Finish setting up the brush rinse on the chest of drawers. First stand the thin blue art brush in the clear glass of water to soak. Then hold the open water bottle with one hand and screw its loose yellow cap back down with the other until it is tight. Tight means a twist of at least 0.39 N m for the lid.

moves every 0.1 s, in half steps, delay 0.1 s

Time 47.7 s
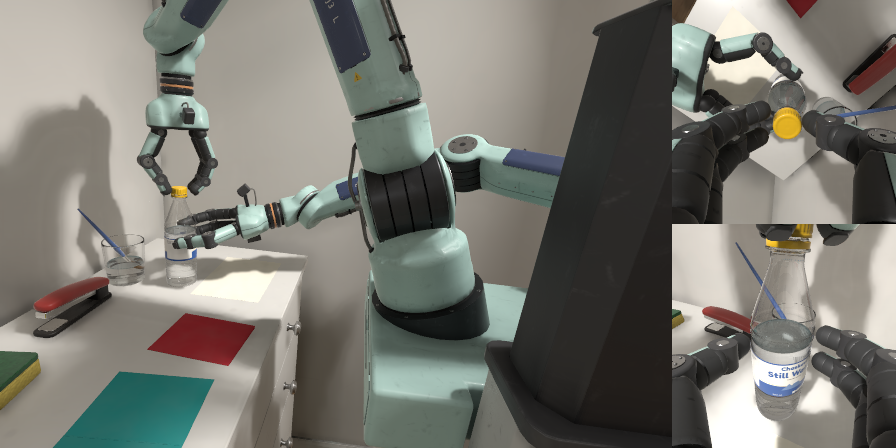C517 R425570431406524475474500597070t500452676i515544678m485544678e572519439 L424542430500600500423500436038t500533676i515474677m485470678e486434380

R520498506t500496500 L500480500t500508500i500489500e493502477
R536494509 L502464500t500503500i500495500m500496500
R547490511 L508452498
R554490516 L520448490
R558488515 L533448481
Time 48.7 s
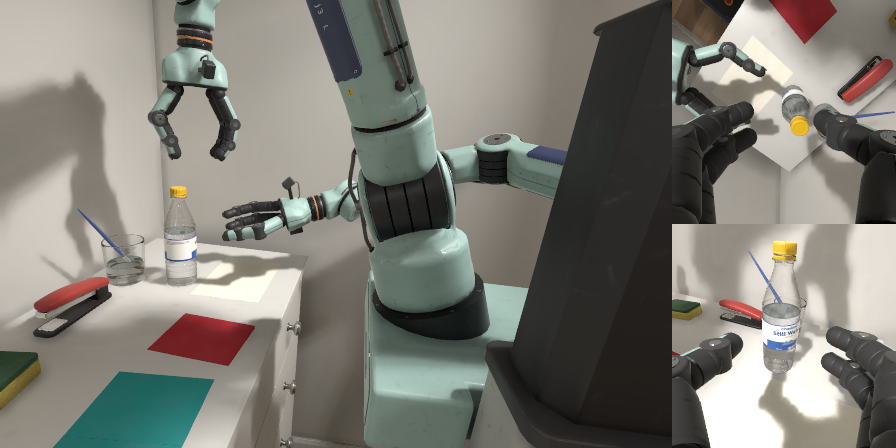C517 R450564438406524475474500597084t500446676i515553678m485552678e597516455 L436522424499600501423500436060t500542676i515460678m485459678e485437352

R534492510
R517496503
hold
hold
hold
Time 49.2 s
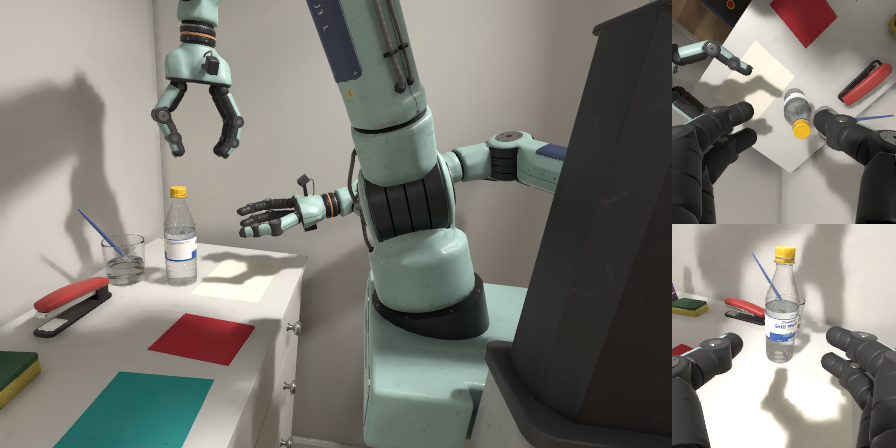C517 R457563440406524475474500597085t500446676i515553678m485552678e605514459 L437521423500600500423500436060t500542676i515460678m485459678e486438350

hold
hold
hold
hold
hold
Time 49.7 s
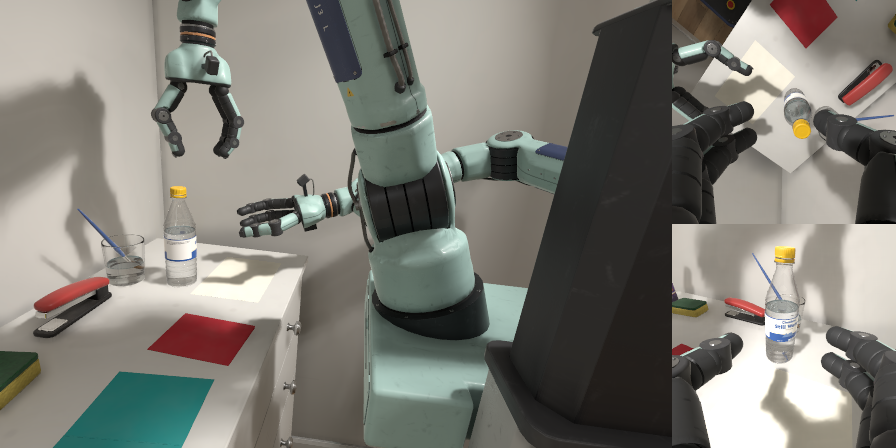C517 R457563440406524475474500597085t500446676i515553678m485552678e605514458 L437521423500600500423500436060t500542676i515460678m485459678e486438350

hold
hold
hold
hold
hold
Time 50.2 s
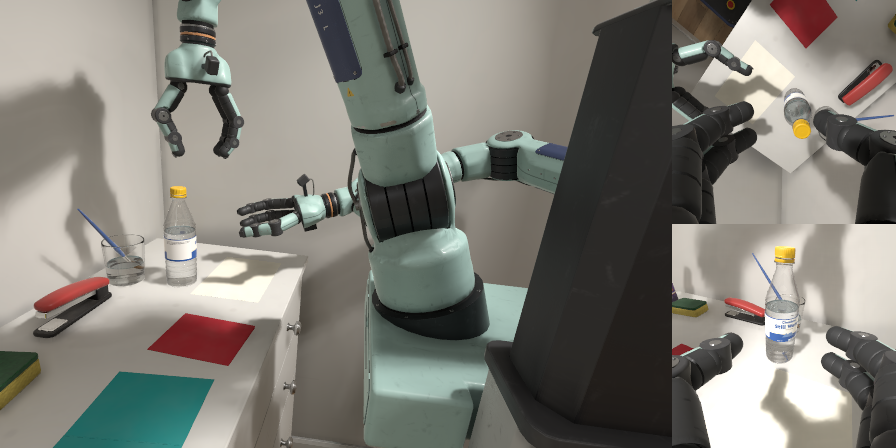C517 R457563440406524475474500597085t500446676i515553678m485552678e605514458 L437521423500600500423500436060t500542676i515460678m485459678e486438350

done
